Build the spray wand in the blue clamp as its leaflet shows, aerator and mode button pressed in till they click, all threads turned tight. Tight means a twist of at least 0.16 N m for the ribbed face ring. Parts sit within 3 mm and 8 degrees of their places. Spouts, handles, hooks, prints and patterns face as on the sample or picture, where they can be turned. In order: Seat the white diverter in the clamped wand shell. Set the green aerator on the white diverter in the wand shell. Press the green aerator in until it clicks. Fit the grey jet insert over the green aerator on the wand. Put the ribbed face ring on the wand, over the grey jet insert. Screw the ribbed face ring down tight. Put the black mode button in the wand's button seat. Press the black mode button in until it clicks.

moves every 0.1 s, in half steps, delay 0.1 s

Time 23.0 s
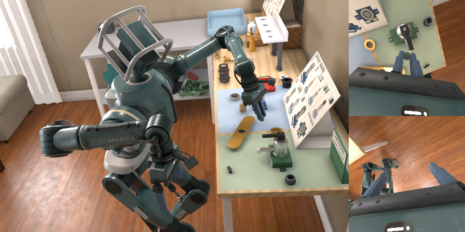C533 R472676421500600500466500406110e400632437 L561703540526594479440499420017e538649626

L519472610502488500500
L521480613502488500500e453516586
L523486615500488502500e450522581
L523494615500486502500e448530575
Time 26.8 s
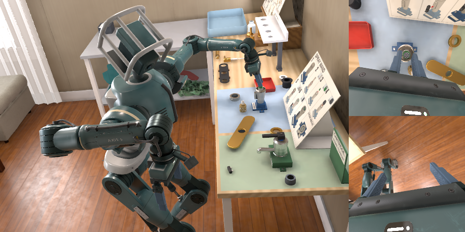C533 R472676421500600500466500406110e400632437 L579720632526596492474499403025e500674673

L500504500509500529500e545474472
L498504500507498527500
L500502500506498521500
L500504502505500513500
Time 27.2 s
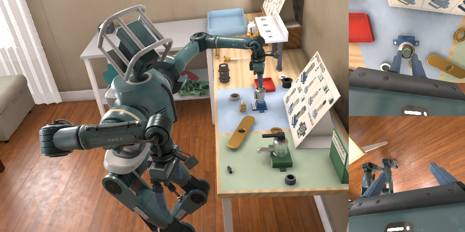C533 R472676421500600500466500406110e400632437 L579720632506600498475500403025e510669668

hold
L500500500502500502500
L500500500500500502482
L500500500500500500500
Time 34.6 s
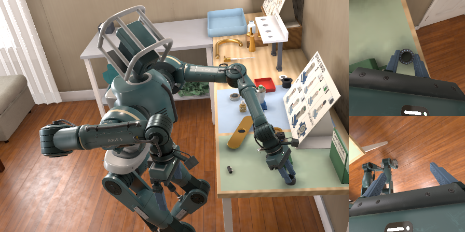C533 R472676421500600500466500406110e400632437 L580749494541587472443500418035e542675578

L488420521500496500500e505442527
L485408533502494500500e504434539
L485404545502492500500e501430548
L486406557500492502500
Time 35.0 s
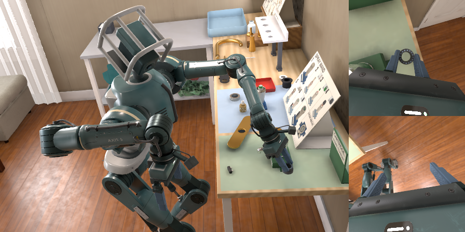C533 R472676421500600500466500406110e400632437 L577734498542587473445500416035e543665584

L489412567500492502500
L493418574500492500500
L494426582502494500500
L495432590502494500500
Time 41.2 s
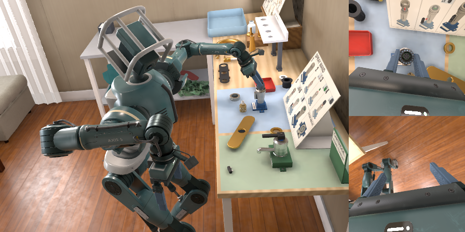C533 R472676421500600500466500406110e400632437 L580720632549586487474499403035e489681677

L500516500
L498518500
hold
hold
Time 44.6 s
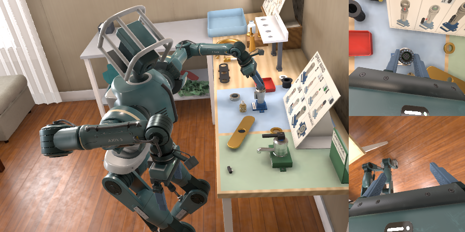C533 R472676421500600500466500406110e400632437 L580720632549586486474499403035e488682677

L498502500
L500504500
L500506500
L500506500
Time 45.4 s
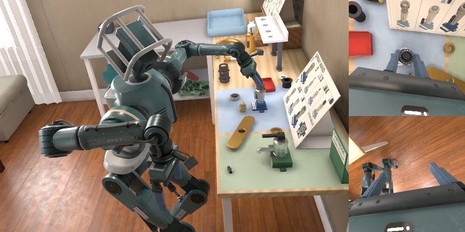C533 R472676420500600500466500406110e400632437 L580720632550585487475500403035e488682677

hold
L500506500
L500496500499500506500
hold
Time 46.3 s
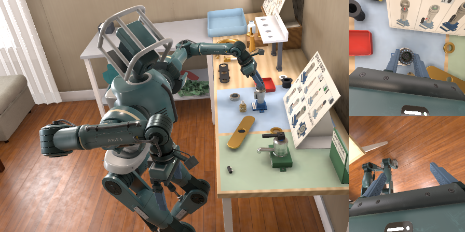C533 R472676421500600500466500406110e400632437 L580720632548587486474499403035e489681677

L500512500
L500516500
L500518500
hold
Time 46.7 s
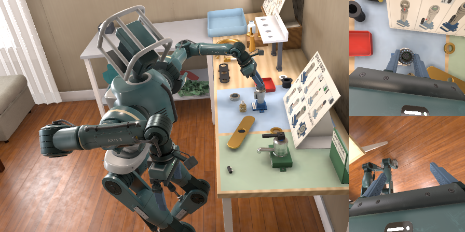C533 R472676421500600500466500406110e400632437 L580720632550586487475500403035e488681677

hold
L500506500
L500496502
hold
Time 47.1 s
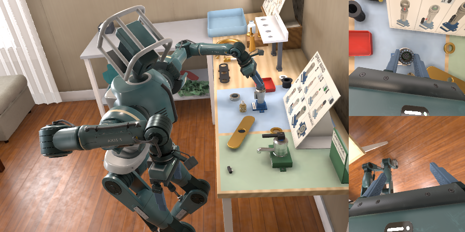C533 R472677421500600500466500406110e400632437 L580720632549586487475499403035e488681677

hold
L500500500
L500504500
L500506500
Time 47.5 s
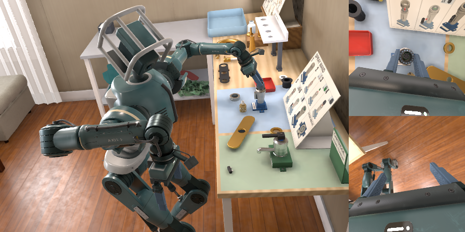C533 R472676421500600500466500406110e400632437 L580720632548587486475499403035e489681677

L500508500
L500512500
L498518500
hold
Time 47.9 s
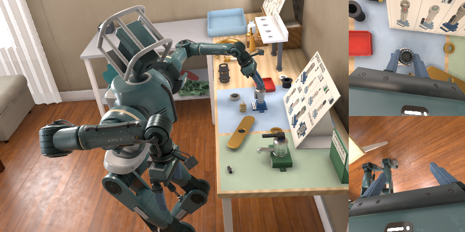C533 R472676421500600500466500406110e400632437 L580720632549586486475499403035e489681677

hold
hold
L500506500
L500496500
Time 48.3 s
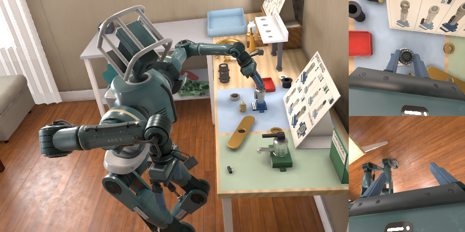C533 R472677421500600500466500406110e400632437 L580720632550586486475499403035e488681677

hold
hold
L500500500
L502502500
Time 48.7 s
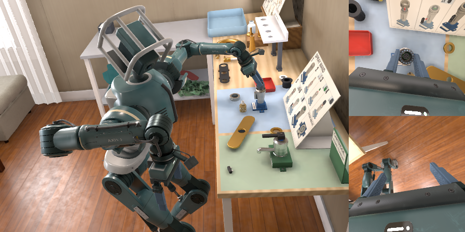C533 R472676421500600500466500406110e400632437 L580720632548587487475499403035e489681677

L502506500
L500508500
L500510500
L500512500
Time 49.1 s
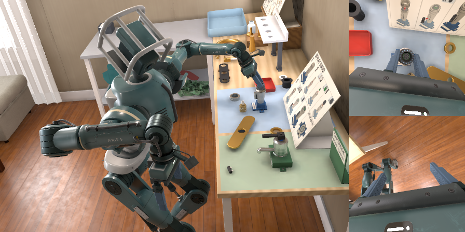C533 R472676421500600500466500406110e400632437 L580721632548587487475499403035e489681677

L500510500
hold
hold
hold
L498506502
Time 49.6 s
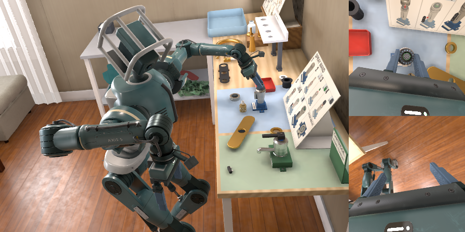C533 R472676421500600500466500406110e400632437 L580722632548587487475499403035e489681677

L498510502e494510501
L498510500
L498508500500500500511
hold
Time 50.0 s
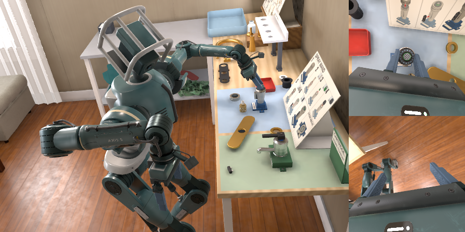C533 R472676421500600500466500406110e400632437 L580724632549586486475499403036e488682677

hold
hold
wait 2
L500478500500498502532
L494460503500496504500
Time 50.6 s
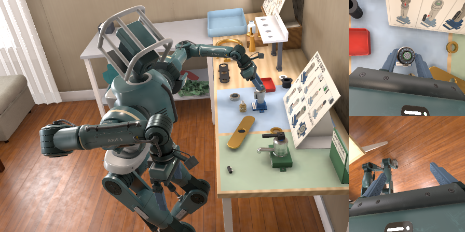C533 R472676421500600500466500406110e400632437 L579724632548587486475499403047e488682677

L466460515497484514500
L435478530493472525500
L423508546493464533500
L425538561494460536500e463526504
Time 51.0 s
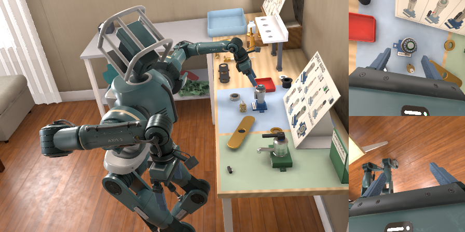C533 R472676421500600500466500406110e400632437 L571717636539592489489493401078e486683677

L433558568496458536500e468522503
L441564564499458534500e472514503
L448562559501462530500e478508502
L457556552501466526500e486504501
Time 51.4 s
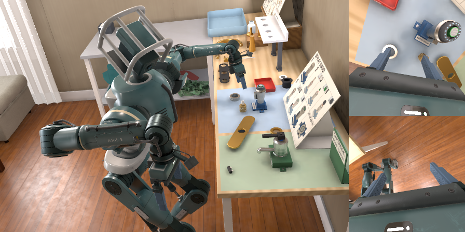C533 R472676421500600500466500406110e400632437 L557729650517598495521492403078e479687678

L464550541504472522500e492498501
L473542529504478519500e496498502
L482532516503484512500
L491524509503490508500
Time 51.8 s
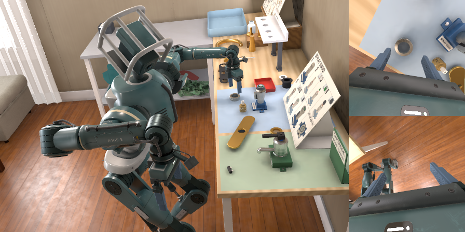C533 R472676421500600500466500406110e400632437 L550739657502600499540498408078e477687678

L496512504502494504500
L500504500
hold
hold
L502522502500502498500
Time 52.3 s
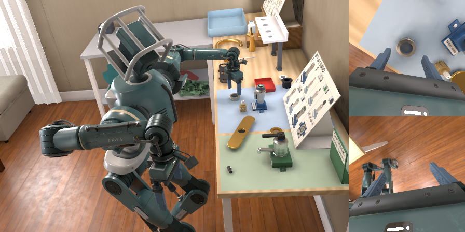C533 R472676421500600500466500406110e400632437 L549742658499600500543500410078e477687678

L504542504
L502548504
L502540502
L502534502
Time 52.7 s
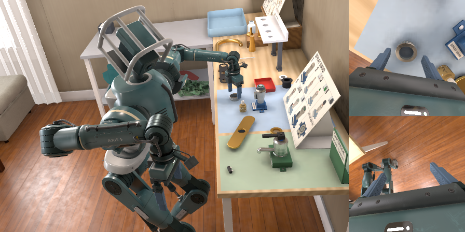C533 R472676421500600500466500406110e400632437 L550748659500600500543500410078e478686678

L502530500
L500518500
hold
hold
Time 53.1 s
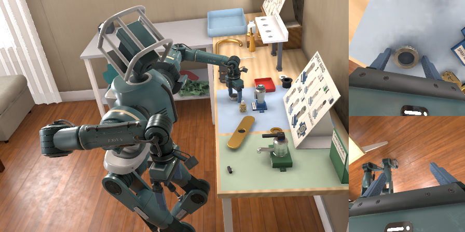C533 R472676421500600500466500406110e400632437 L550754659500600500543500410078e479685678

L498504500500502500466
hold
hold
hold
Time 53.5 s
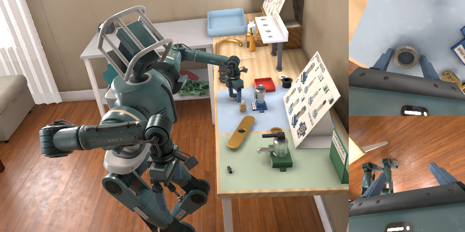C533 R472676421500600500466500406110e400632437 L550754658501600500542499409064e478685678

hold
hold
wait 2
L500488502502492502500
L500472502502480502500
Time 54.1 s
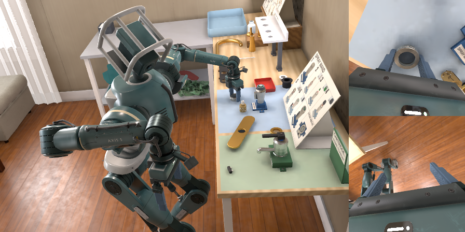C533 R472676421500600500466500406110e400632437 L550754658501600499542499409055e478685678

L502460498500456500500
L504458496500432498500e496506500
L507458495500418498500e502508498
L509458493500412500500e508502499
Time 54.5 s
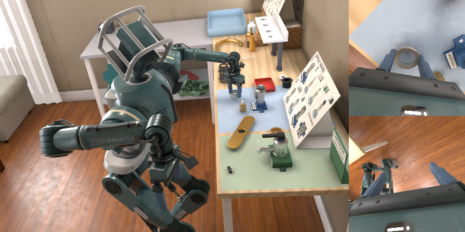C533 R472676421500600500466500406110e400632437 L550747658500600500567500426055e478685678

L511458491498410500500e510498499
L513458491500408498500e516496498
L513462489500408498500e516496498
L513462487500410500500e520490498
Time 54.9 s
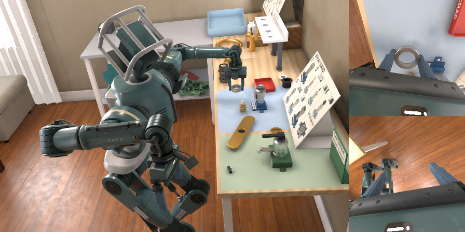C533 R472676421500600500466500406110e400632437 L552738657501600500598499482055e480686678

L516462485498410500500e524490496
L516464485500408500500e522492496
L518466484500408498500
L518468484500410498500
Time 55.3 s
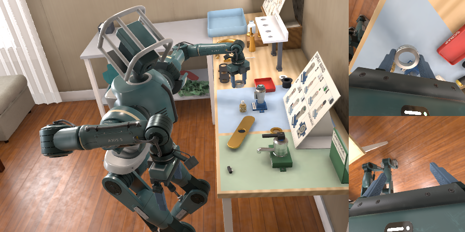C533 R472676421500600500466500406110e400632437 L555730654500600500589500547055e485684678

L518470482500410500500
L518470482500408500500
L518470480500408498500
L518472478500408498500
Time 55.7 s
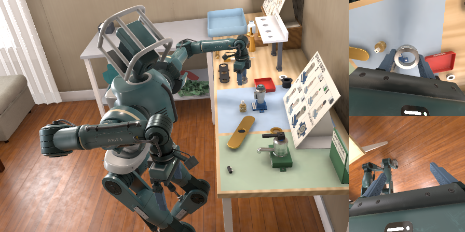C533 R472676421500600500466500406110e400632437 L559724650500600500541500591055e490680677

L520476478500410498500
L520478478498410500500
L523480474498408498500
L523484474500408498500
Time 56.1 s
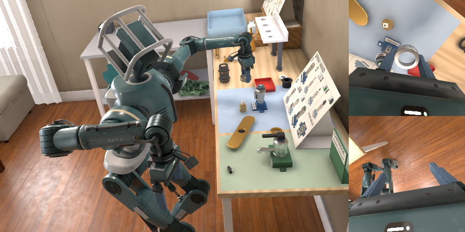C533 R472676421500600500466500406110e400632437 L563718645500600500476500597055e495676675

L525490474500410500500
L527492475498410500500
L527498475500408498500
L527500477500408498500
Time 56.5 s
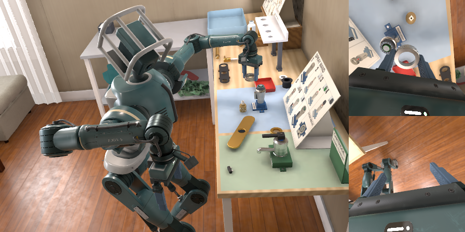C533 R472676421500600500466500406110e400632437 L568716641500600500427500568055e502672672

L528504477500408500500e526480483
L528508479498410500500e528476481
L526510481500416498500
L522512484500424498500
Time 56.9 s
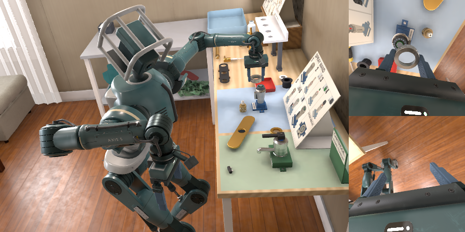C533 R472676421500600500466500406110e400632437 L575716635500600500400500500055e508668669

L517512488500436498500
L513512491498446500500
L507510495498462500500
L502508498500474500500
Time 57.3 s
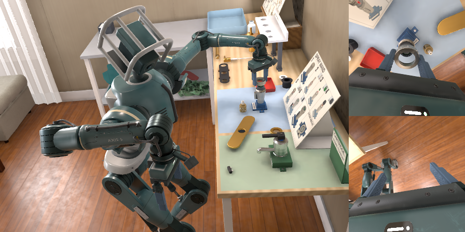C533 R472676421500600500466500406110e400632437 L579719632501600500412500453055e511667666

hold
L500500500500496500500
L500500500
hold
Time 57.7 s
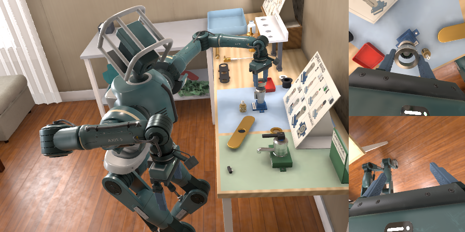C533 R472676421500600500466500406110e400632437 L579720632500600500418500443055e512667666

L500502500
L500506500497500494500
L500512500491500487500
L500516500490500483500
L500516500489500485500
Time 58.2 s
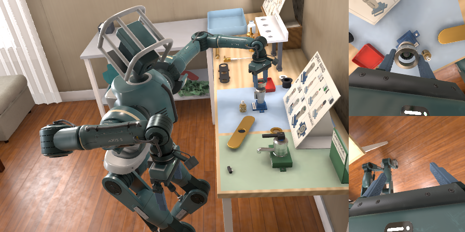C533 R472676421500600500466500406110e400632437 L579721632505600497418502443055e509669668

L498516500493500489500
L498512502
L498510500
L500506500
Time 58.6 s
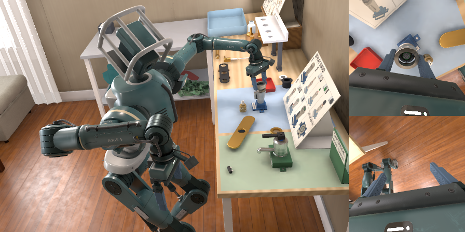C533 R472676421500600500466500406110e400632437 L579725632513599492419506442055e505672671

L504504498
L506502497
L506502497
L502502496502500504500
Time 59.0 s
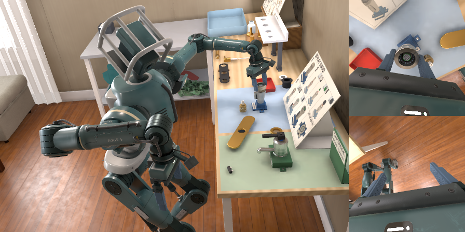C533 R472676421500600500466500406110e400632437 L579726632513599492419506442055e505671670

L502502498505500509500
L502502498507500513500
L500502500509500513500
L500502500509500513500
